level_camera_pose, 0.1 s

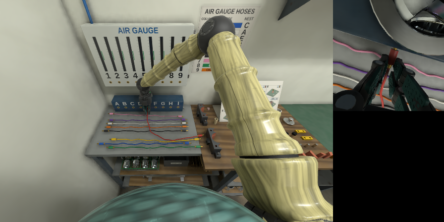R -146 642 662, 0 100 1, 100 0 1, 13. Base. Camera 1564, 0 70 72, 100 0 0
R463661416500600501600500501013 B500500500

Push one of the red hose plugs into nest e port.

R463660418500600501600500501000
